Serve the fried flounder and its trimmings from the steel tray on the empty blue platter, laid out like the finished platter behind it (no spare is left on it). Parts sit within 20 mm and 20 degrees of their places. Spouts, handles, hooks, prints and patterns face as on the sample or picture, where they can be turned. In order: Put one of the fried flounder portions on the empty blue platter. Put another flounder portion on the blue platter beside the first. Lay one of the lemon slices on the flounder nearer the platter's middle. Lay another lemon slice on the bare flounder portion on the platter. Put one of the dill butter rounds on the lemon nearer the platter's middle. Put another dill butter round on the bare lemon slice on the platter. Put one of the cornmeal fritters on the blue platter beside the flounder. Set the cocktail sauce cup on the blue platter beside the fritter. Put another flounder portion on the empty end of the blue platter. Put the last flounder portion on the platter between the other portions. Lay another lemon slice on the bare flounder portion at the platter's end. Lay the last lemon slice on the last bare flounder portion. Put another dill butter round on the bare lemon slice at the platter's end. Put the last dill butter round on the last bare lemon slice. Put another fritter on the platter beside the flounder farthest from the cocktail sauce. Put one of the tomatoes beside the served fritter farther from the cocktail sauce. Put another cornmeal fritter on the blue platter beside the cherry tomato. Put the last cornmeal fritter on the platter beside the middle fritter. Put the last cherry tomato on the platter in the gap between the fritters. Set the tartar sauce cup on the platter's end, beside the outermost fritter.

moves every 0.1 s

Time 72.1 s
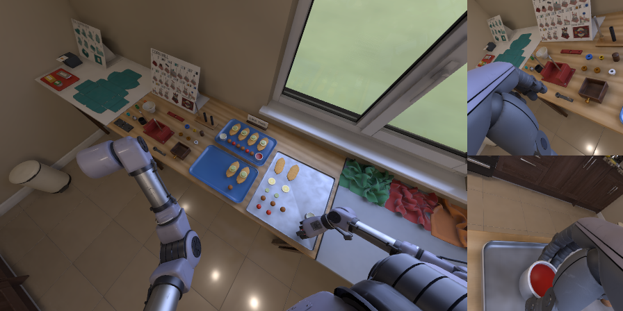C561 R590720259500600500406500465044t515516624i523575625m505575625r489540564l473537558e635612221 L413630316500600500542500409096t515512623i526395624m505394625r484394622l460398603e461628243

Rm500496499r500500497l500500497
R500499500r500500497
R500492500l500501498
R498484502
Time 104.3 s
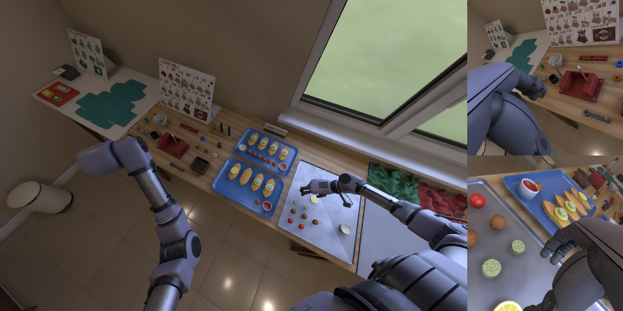C561 R604713306500600500403500522067t515506624i524588625m505588625r489540566l473538559e637608246 L414631318500600500542500409096t515512623i526395624m505394625r484394622l460398603e462630245

R533505487
R522504492
R511503496
hold
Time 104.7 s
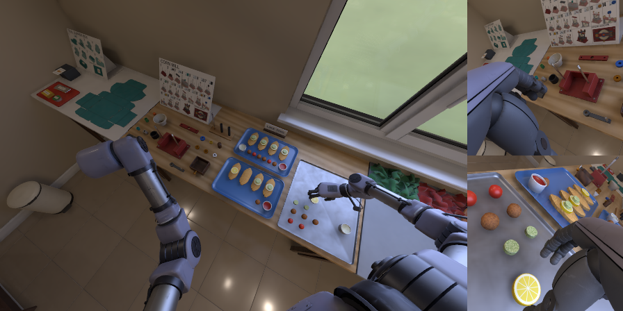C561 R615714302500600500403500522067t515506624i524588625m505588625r489540566l473538559e639605247 L414631318500600500542500409096t515512623i526395624m505394625r484394622l460398603e462630245

hold
hold
hold
R500505500t500503500i500497500m500498500
R499510500t500506500i499494500m500495500
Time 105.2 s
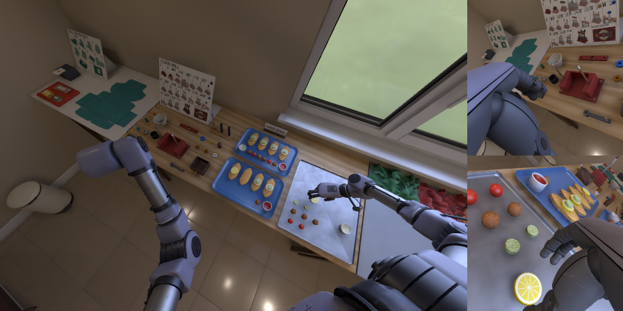C561 R615716302500600500403500522065t515507624i524586625m505587625r489540566l473538559e638607247 L414631318500600500542500409096t515512623i526395624m505394625r484394622l460398603e462630245

R498514500
R499516500t500505500i499494500m500495500
R499515500t500504500i499495500m500495500
R500512500t500504500i500495500m500495500
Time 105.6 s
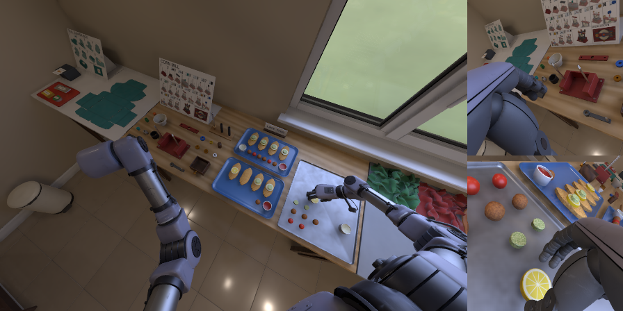C561 R614722302500600500403500522051t515513624i523579625m505580625r489540566l473538559e634615245 L414631318500600500542500409096t515512623i526395624m505394625r484394622l460398603e462630245

R500508500t500504500i500495500m500495500
R500504500t500504500i500495500m500495500
R500501500t500504500i500496500m500495500
Rt500504500i500496500m500495500
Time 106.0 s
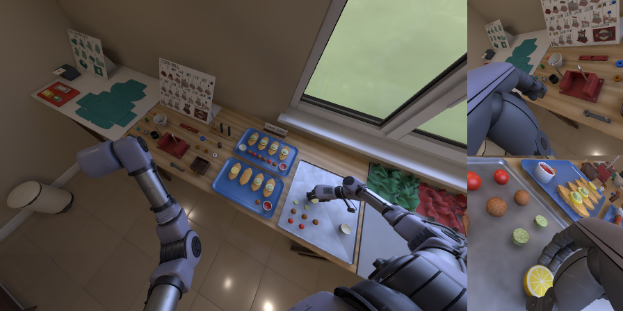C561 R615724302500600500403500522042t515517624i523574625m505574625r489540566l473538559e632618245 L414631318500600500542500409096t515512623i526395624m505394625r484394622l460398603e462630245

R500500500t500504500i500496500m500495500
Rt500499500i500499500m500501500
Rt500504500m500499500r500500499
Rm500499499r500500497l500500498
Rt500505499i500498499m500497499
Rt500505499r500500497l500500497
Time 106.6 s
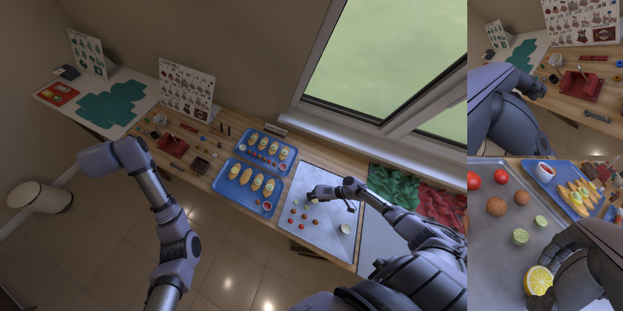C561 R615724302500600500403500522040t515518624i523573625m505573625r489540563l473538558e632617245 L414631318500600500542500409096t515512623i526395624m505394625r484394622l460398603e462630245

R500499500i500497500r500501498
R500493500m500497500r500501498l500501498
R498484501
R488476505
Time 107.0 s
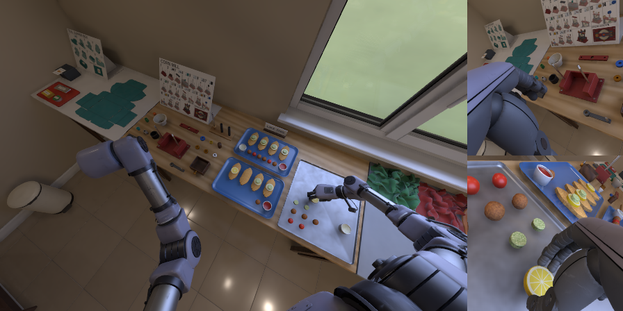C561 R614722302500600500403500522039t515519624i523572625m505573625r488541561l473538555e635614245 L414631318500600500542500409096t515512623i526395624m505394625r484394622l460398603e462630245

R476473509
R462479513
R453487516
R449495518
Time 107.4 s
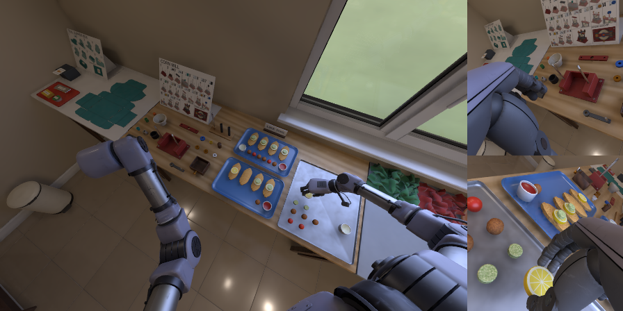C561 R599712308500600500402500522039t515519624i523572625m505573626r488541561l473539555e637610246 L414631318500600500542500409096t515512623i526395624m505394625r484394622l460398603e462630245

R450499518
R449500518
R449500518
R450500518
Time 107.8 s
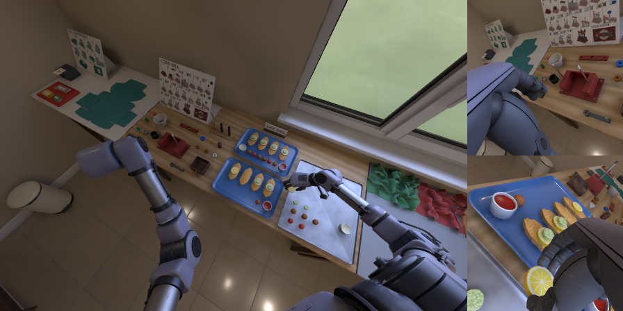C561 R578711316500600500403500522039t515519624i523572625m505573626r488541561l473539555e624628243 L414631318500600500542500409096t515512623i526395624m505394625r484394622l460398603e462630245

R450500518
R449500518
R451500518
R451500518
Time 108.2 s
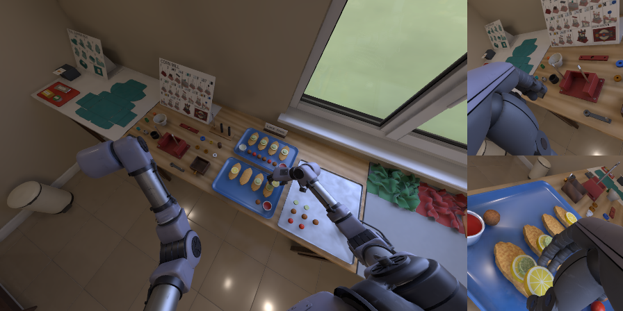C561 R559711322500600500403500522039t515519624i523572625m505573626r488541561l473539555e603643246 L414631318500600500542500409096t515512623i526395624m505394625r484394622l460398603e462630245

R448500518
R449500517
R450501517
R452503517
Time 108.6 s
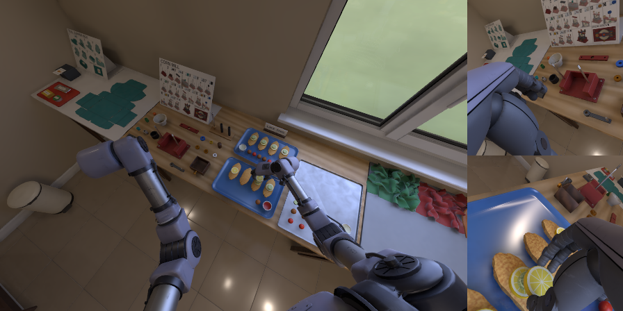C561 R534712331500600500403500522039t515519624i523572625m505573626r488541561l473539555e579651252 L414631318500600500542500409096t515512623i526395624m505394625r484394622l460398603e462630245

R455506516
R465510512
R478514508
R490514504
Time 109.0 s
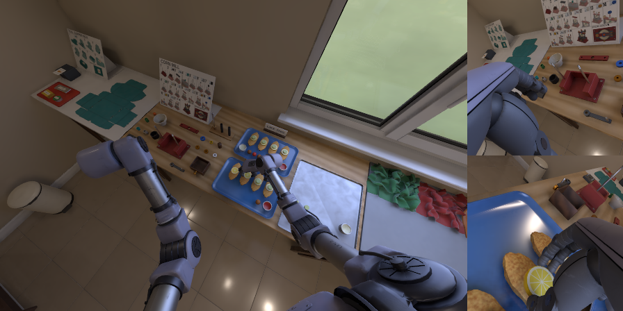C561 R519715336500600500403500522039t515519624i523572625m505573626r488541561l473539555e562650258 L414631318500600500542500409096t515512623i526395624m505394625r484394622l460398603e462630245

R497512501
R500506500
hold
hold
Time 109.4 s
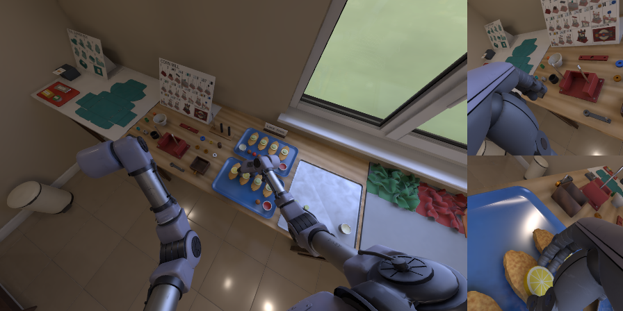C561 R518719337500600500403500522039t515519624i523572625m505573626r488541561l473539555e561650259 L414631318500600500542500409096t515512623i526395624m505394625r484394622l460398603e462630245

hold
R501501500t501503500i500499500
R500501500t500501500m500499500
R500501500t500499500i500501500m500501500
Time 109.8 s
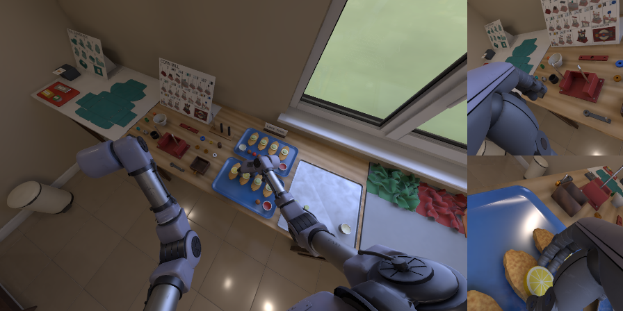C561 R518719337500600500403500522039t515518624i523572626m505573626r488541561l473539555e561650259 L414631318500600500542500409096t515512623i526395624m505394625r484394622l460398603e462630245

hold
Rt500499500i500501500m500501500
Rt500499500i500501500m500501500
Rt500497500i500503500m500503500
R500499500t500494500i501508500m500508500r500500502l500500501
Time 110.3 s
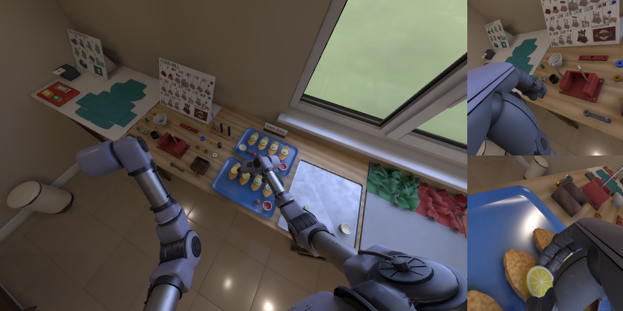C561 R518719337500600500403500522044t515516624i523574626m505575626r488541561l473539555e561650259 L414631318500600500542500409096t515512623i526395624m505394625r484394622l460398603e462630245

R501493499t500495500r500499503l500499503
R504486497t500498500r500499504l500499503
R516483491l500499503
R530483485r500500502
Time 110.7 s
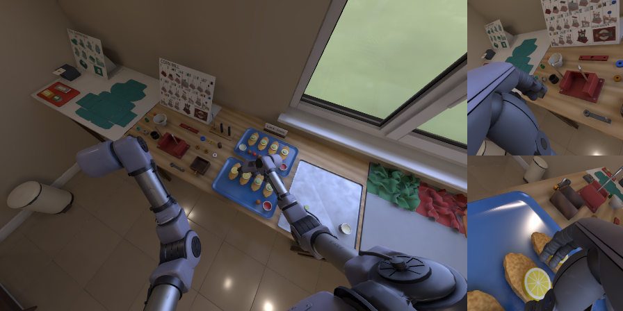C561 R521714335500600500403500522055t515512624i524581626m505582626r489540565l473538558e565651256 L414631318500600500542500409096t515512623i526395624m505394625r484394622l460398603e462630245

R540489479
R544494476
R546498474
R547500474
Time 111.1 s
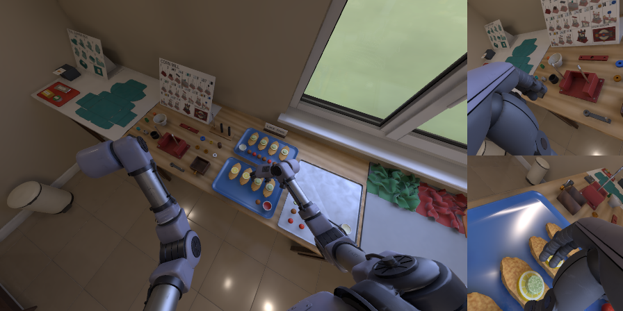C561 R539711325500600500403500522055t515512624i524581626m505582626r489540566l473537559e586650246 L414631318500600500542500409096t515512623i526395624m505394625r484394622l460398603e462630245

R546501475
R546500475
R547501474
R547502474
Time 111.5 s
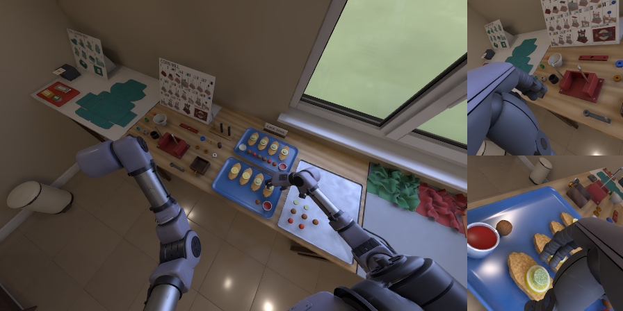C561 R559711314500600500403500522055t515512624i524581626m505582626r489540566l473537559e610640238 L414631318500600500542500409096t515512623i526395624m505394625r484394622l460398603e462630245

R546503475
R546504475
R543506477
R539506479
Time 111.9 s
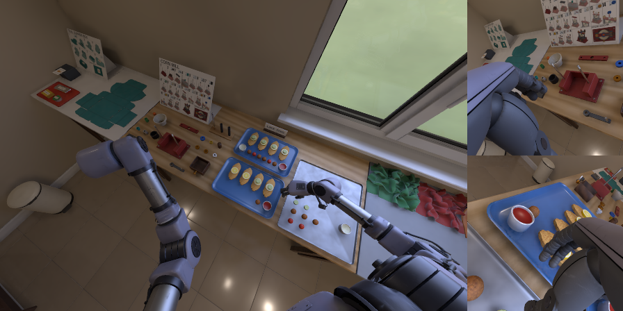C561 R579713303500600500403500522055t515512624i524581626m505582626r489540566l473537559e629623236 L414631318500600500542500409096t515512623i526395624m505394625r484394622l460398603e462630245

R528505485
R519504489
R509502495
R503501498
